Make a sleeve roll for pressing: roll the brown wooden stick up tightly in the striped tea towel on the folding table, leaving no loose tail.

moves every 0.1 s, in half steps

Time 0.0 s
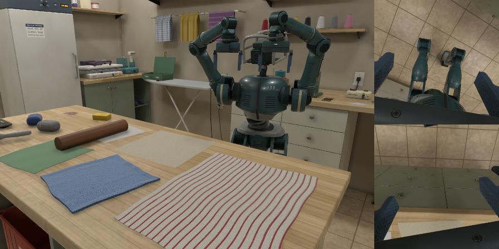C516 R550533600500600500593500463110e514506660 L594532559500600500407500537110e657501594

hold
B503501498
B511503494
B523505488
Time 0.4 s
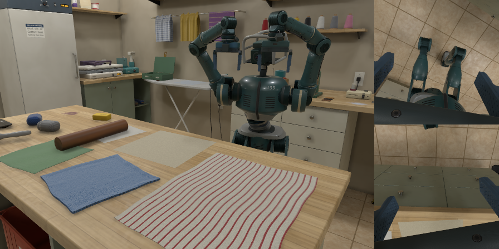C516 R549533598500600500592500462110e514506659 L593532557500600500408500538110e656501592

B535508482
B545510477
B552512473
B558513470
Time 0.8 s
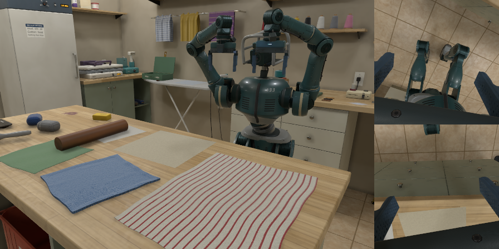C516 R540533582500600500589500455110e510506647 L582532538500600500411500545110e648501571

B563514467
B565514466
B564514466
B561513468
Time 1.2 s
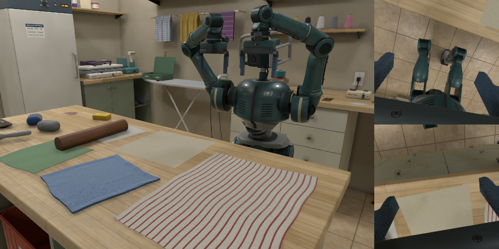C516 R527533562500600500584500446110e504506630 L564532514501600500416500554110e633501540

B556512471
B549511474
B541509478
B531507483
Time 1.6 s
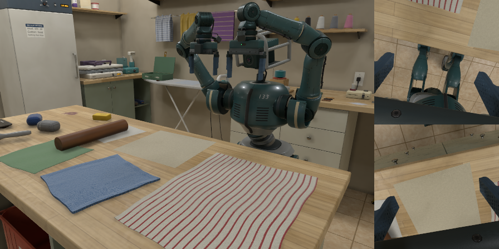C516 R516533548500600500580500440110e497506616 L549532497501600500420500560110e619501517

B520505490
B508502495
hold
hold
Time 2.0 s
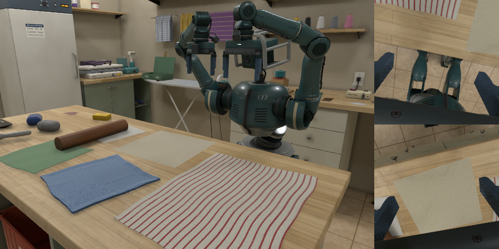C516 R514533546500600500579500439110e496506614 L546532495501600500421500561110e615501511

hold
hold
hold
hold
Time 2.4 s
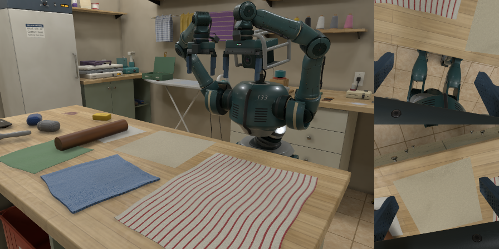C516 R514533546500600500579500439110e496506614 L546532495501600500421500561110e616501512

R487506499501512497500
R469514497501526497500
R443526496502546495500
R424534497503564492500
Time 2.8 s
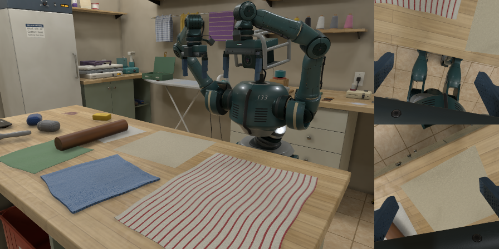C516 R508536545503600501566499425110e493507614 L547532495500600500421500561110e616501512

R412540495505574492500
R408542494505578492497e460534500
R407542492503578490500
R407542492500578489500e458538503
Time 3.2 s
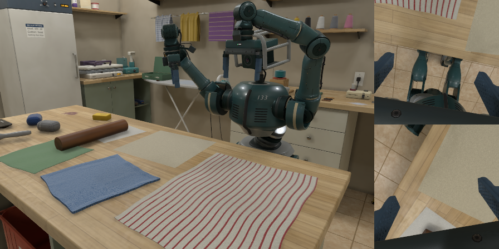C516 R486546544512599500508499400107e485514615 L546532495500600500421500561110e616502512

R409540492498578490500e463534505
R407542490498578490500e466534506
R406542489496578491500e468536506
R406542489495578491500e467542504
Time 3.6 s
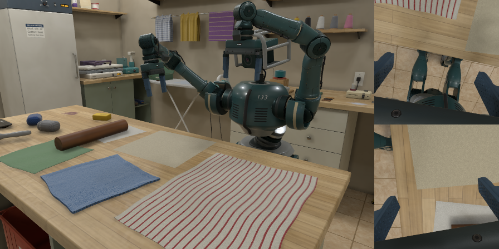C516 R468554542517598491457499410107e478522616 L546532495500600500421500561110e616501512

R406542489493578494500e470540505
R404540489493578494497e472540506
R401540488492578495500e471544502
R401542488490578495500
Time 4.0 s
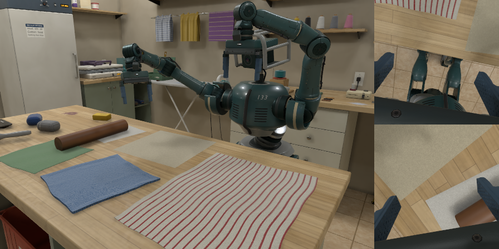C516 R445564539512596476411500455104e471531617 L546532495500600500421500561110e616501512

R401542488490580497500e481534501
R400540491489578500500e484530497
R398540491488578502500
R398538491489578504497e488526490
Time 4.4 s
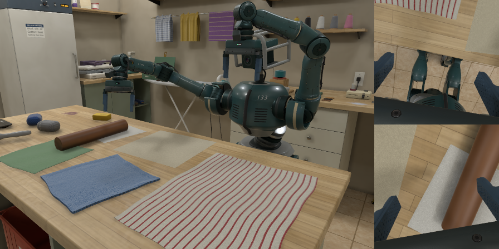C516 R426572537498594467400500505104e468537616 L546532495500600500421500561110e615502512

R402536490489576504500
R407536492491572504500
R430528495493554503500
R456516495495534504500
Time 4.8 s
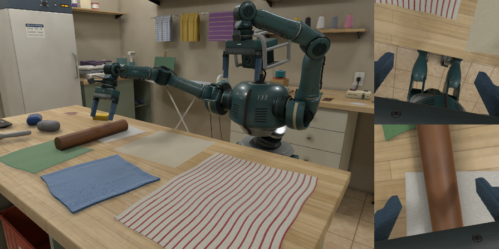C516 R406580536479592467417501555101e466541611 L546532495501600500421500561110e615501512

R478506498497518503500
hold
hold
hold
hold
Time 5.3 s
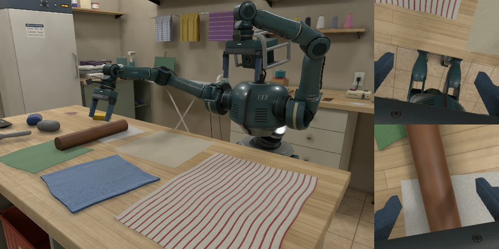C516 R404580536476591467420500559101e466542610 L546532495501600500421500561110e616501512

hold
R498514494500500500497
R496530489500498500492
R490550480
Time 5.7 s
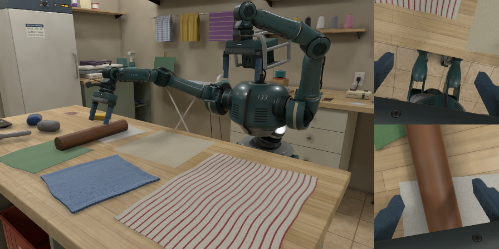C516 R403583535476591467419500559093e466543609 L546532495500600500421500561110e616501512

R487560477500500500497
R487560477
R489550483
R491536486
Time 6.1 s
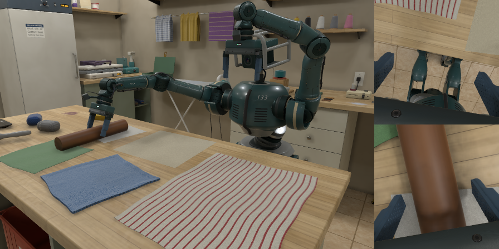C516 R401597530476592467419500559090e464548604 L546532495501600500421500561110e616501512

R492526490500500500460
R496514495500500500460
R497504499500500500460
R500500500500500500460
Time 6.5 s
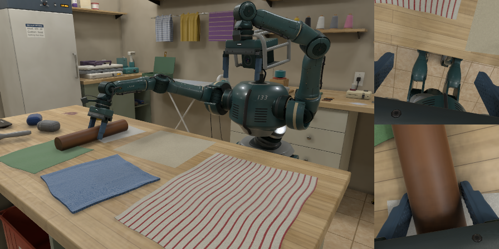C516 R400599529476591467419500559063e464550602 L546532495501600500421500561110e615501512

R500500500500500500460
R500500500500500500490
R500500500500500500490
R500500500500500500490
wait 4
R500482500
R504462499500498500500
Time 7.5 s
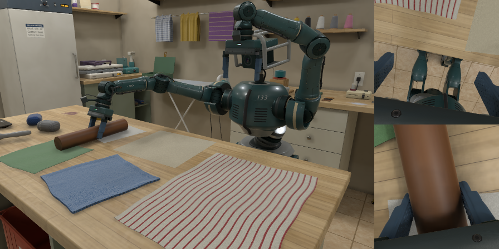C516 R400597529477592468419500559059e464550602 L546532495501600500421500561110e616501512

R520436490499492503500
R542428482499484503500
R572446469500472500500
R599472456499460498500e507474519
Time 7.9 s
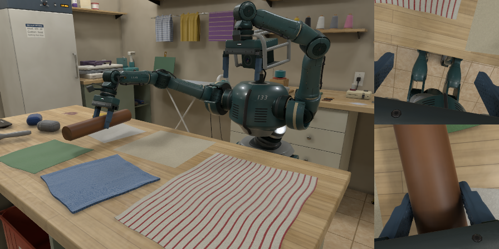C516 R411586524482591464411500545059e466545603 L546532495501600500421500561110e615501512

R614486451500454500500
R618490451500454500500
R621490448499452498500
R619492448499452498500
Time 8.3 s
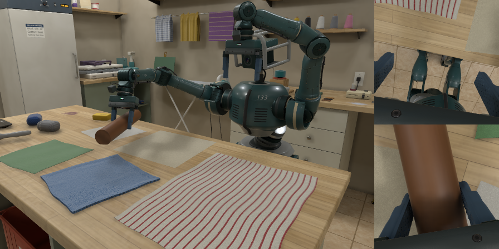C516 R437584513495591460401500511059e467541605 L546532495501600500421500561110e615501512

R621492448500452500500
R620492450500452500500e510488470
R620490450499452498500e512486463
R620490450499454498500e513490456
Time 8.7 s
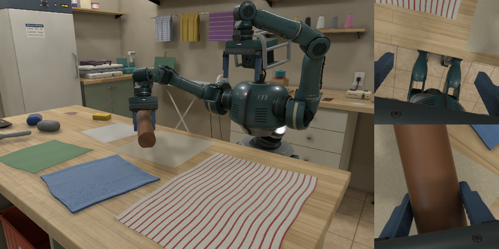C516 R463582502510591461403500475059e469539599 L546532495501600500421500561110e615501512

R619492453500454500500e516494451
R619492453500454500500e520496445
R619492453500452500500e525496437
R619492453500452500500e530498433
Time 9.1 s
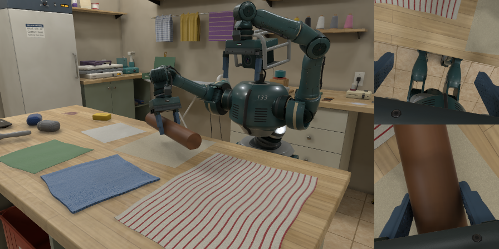C516 R489581492523592467418500443059e473538587 L546532495501600500421500561110e615501512

R613490455500454500500e534500432
R606492458499458498500e537500435
R580492468499470498500
R552494480498480501500
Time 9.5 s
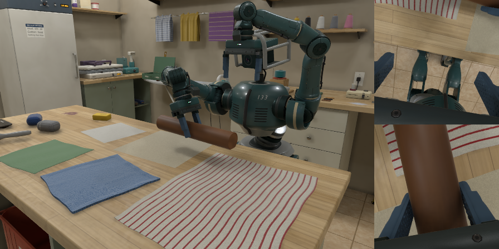C516 R509580484531592475436500423059e481538573 L546532495501600500421500561110e616501512

R524494491498490501500
hold
hold
hold
hold
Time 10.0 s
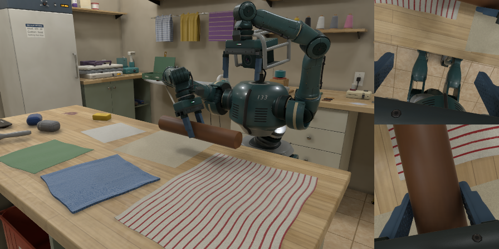C516 R511580483532591475439500421059e482538571 L546532495501600500421500561110e616501512

hold
B499503500
B499508501
B500513502
B500519502
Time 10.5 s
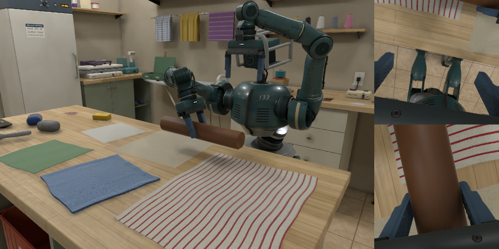C516 R513580482532591475439500421059e484538569 L549532493501600500420500561110e618501510

B500524503
R503498501 B499528503
B499531504
B499534504
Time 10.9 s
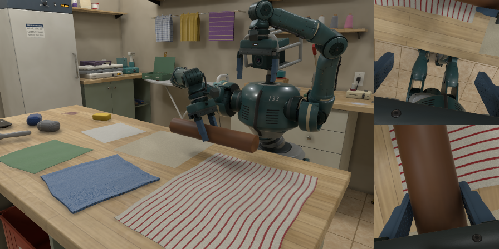C516 R524580474532591475440500420059e494538561 L559532486501600500420500560110e628501503

B500535504
B500536504
B499536504
B499536504
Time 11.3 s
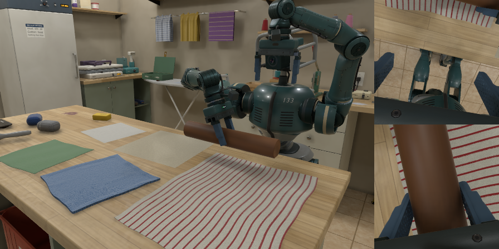C516 R537580464532591476440500420059e507538551 L573532476501600500419500559110e642501494

B499534504
B500531503
B500528503
R498496501499500498500 B499524503
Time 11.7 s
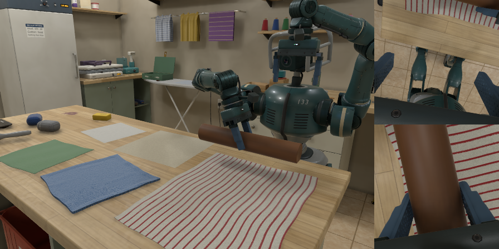C516 R550580455532592476441500419059e518538542 L585532468500600500419500558110e654501487

B499519502
B500514501
B500508501
hold
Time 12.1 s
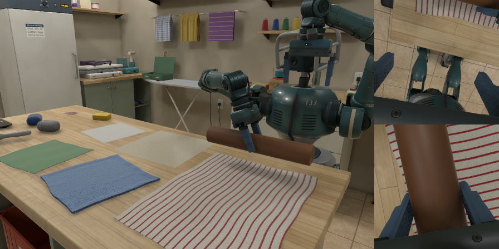C516 R556580451533591476442500419059e523538537 L591532464500600500418500558110e659501483

hold
hold
hold
hold
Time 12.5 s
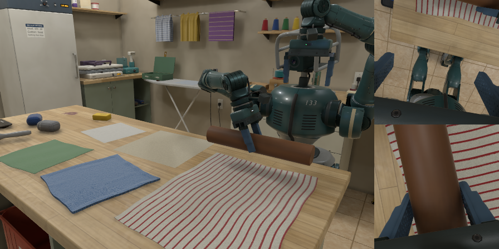C516 R555580451533591476442500419059e523538538 L591532464501600500418500558110e659501483

hold
R500500500
R493514494
R488530485
R483550477
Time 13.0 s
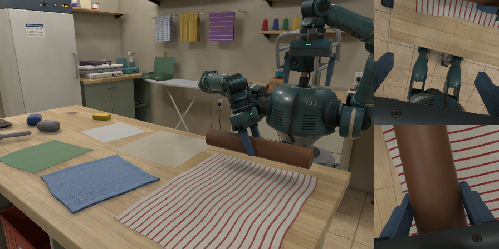C516 R555582450533591476442500419059e523540536 L591532464501600500418500558110e659501483

R482560475
R485556484
R493544492
R497530499
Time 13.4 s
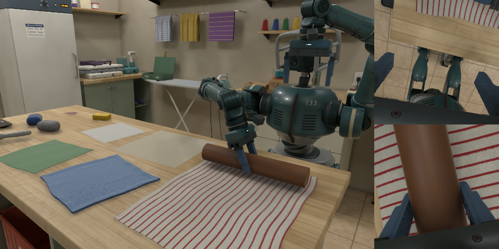C516 R552595446533591476442500419059e523547533 L591532464501600500418500558110e659501483

R500524500501500502524
R500514500
hold
hold
